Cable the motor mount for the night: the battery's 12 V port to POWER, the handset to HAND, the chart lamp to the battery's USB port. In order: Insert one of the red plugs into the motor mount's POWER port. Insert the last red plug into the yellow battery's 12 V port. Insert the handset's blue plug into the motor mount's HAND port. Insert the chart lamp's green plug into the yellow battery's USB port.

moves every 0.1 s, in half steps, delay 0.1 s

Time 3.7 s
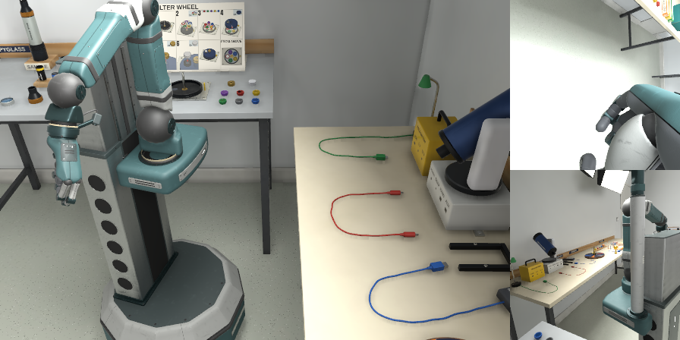C535 R380660465447585505541531414020t517523606i517571607m506544574e423584566

R449524553505508504500
R466516536
R483508517501502502500
hold
hold
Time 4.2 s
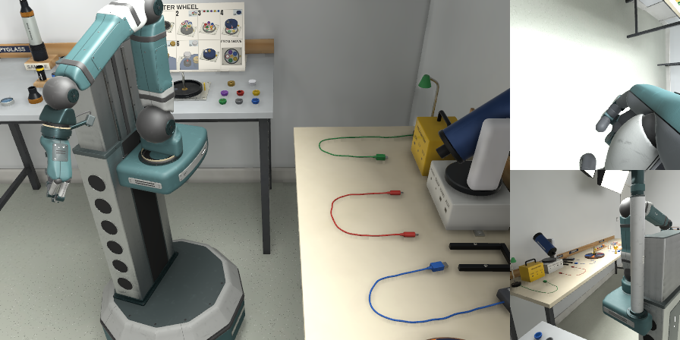C535 R373664473445583509537533413020t517523606i517571607m506544574e425585568

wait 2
E497501
E479505
E448513
E415522
E394528
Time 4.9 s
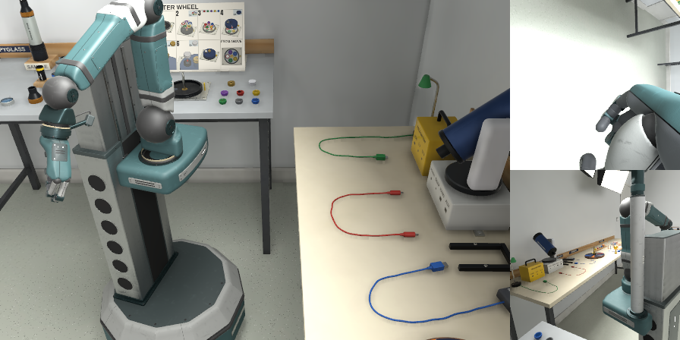C535 R373664473445583509537533413020t517523606i517571607m506544574e425585568

E392528
E411523
E444514
hold
hold
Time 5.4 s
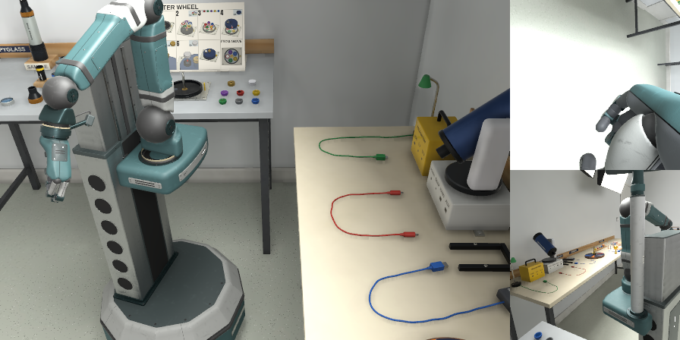C535 R373664473445583509537533413020t517523606i517571607m506544574e425585568

hold
hold
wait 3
B500500503
B500500507
B500500512
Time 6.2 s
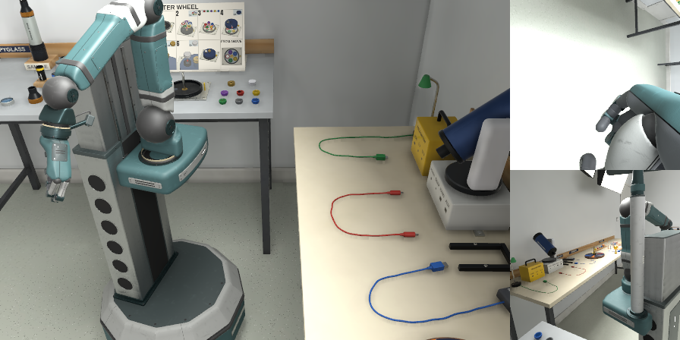C535 R373664473445583508537533413020t517523606i517571607m506544574e425585568

B500500517
B500500523
B500500527
B500500532
B500500536
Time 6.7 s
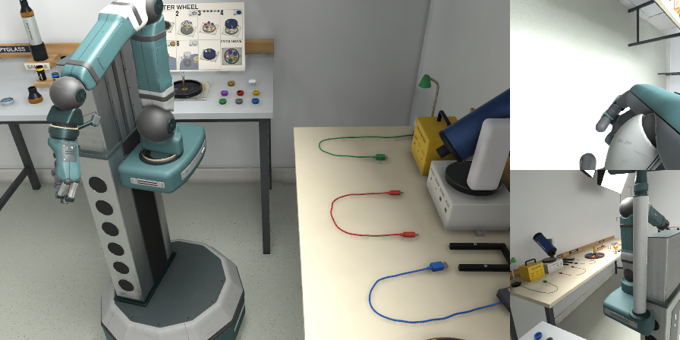C535 R380664471445583505543533416020t517523606i517571607m506544574e424585569

B500500541
B500500544
B500500548
R502500501500498500500 B500500553
B500500557
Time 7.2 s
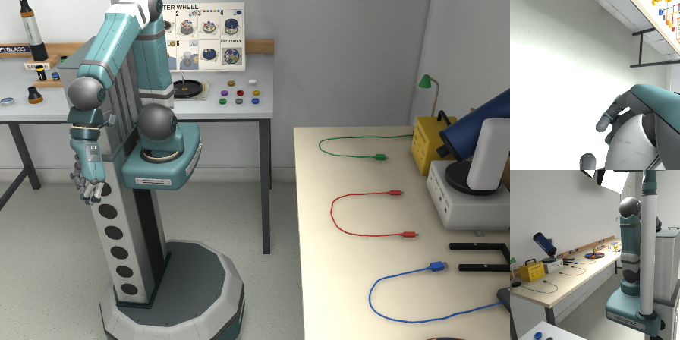C535 R396664467445583495557533425020t517523606i517571607m506544574e423585573

B500500561
R501498498 B500500564
B500500567
B500500570
B500500573
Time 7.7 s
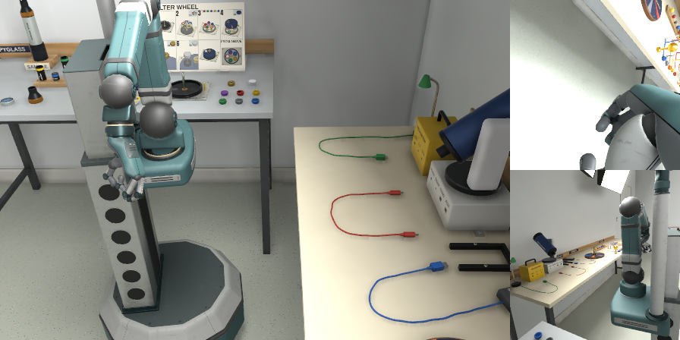C535 R419663468447583482573534441020t517523606i517571607m506544574e421585577

B500500576
B500500578
B500500581
B500500582
B500500584
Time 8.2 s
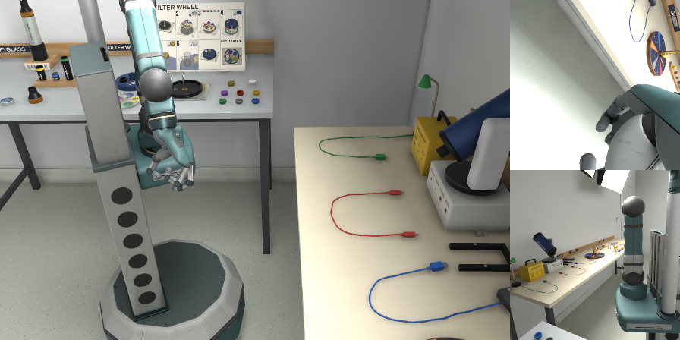C535 R444664474454583469586534461020t517523606i517571607m506544574e418585580

B500500586
B500500588
B500500588
B500500589
B500500589
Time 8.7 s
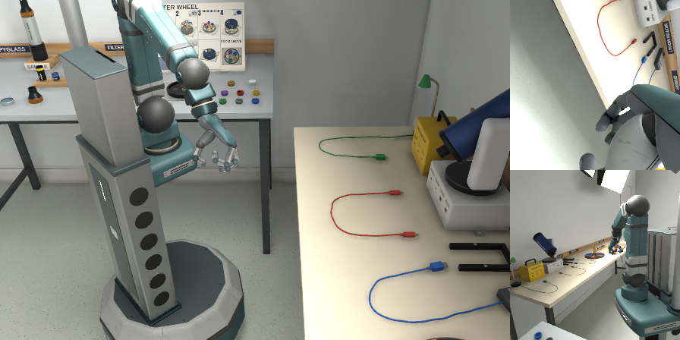C535 R470664490466583456594534490020t517523606i517571607m506544574e412585582

B500500589
B500500589
B500500590
B500500588
B500500587
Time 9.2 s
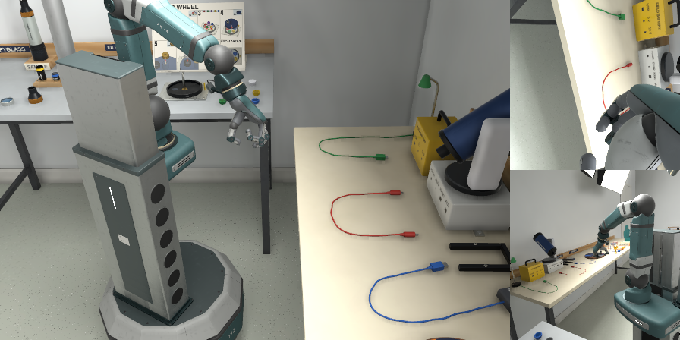C535 R491664515482583447592534521020t517523606i517571607m506544574e406585583

B500500586
B500500584
B500500583
B500500581
B500500579
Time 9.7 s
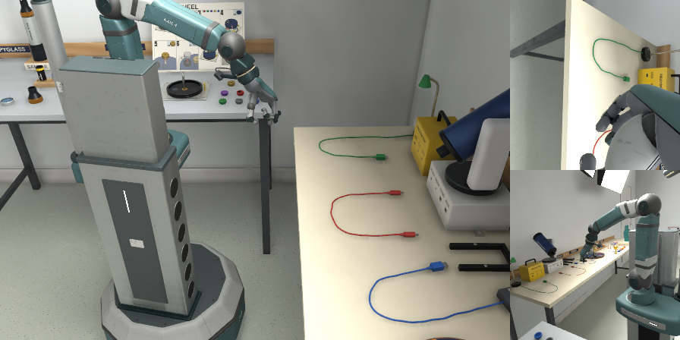C535 R502664544499583444581534549020t517523606i517571607m506544574e401585582

B500500576
B500500573
B500500570
B500500567
B500500563
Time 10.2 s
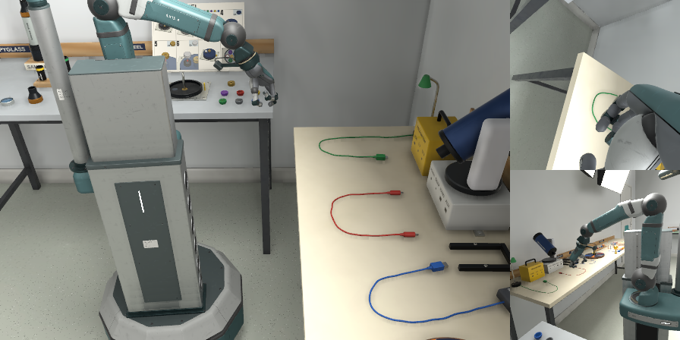C535 R504663574516583447562534571020t517523606i517571607m506544574e395585579

B500500560
B500500557
B500500553
B500500548
R500500500 B500500544
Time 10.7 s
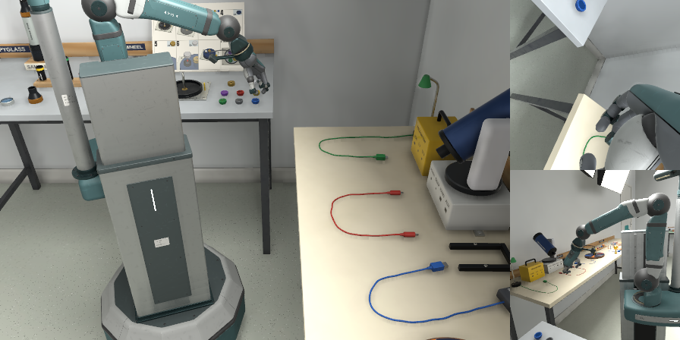C535 R500663594527583451546534582020t517523606i517571607m506544574e392585577

B500500540
B500500536
B500500531
R500500500 B500500526
B500500521
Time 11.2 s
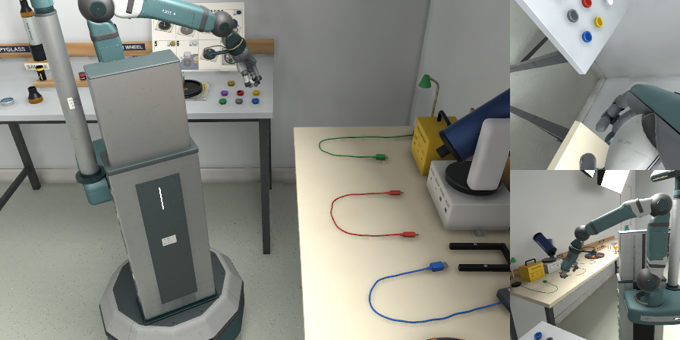C535 R496664606533583455535534587020t517523606i517571607m506544574e391585575

B500500517
R501500497 B500500512
B500500507
R500500500 B499500502
B494500500
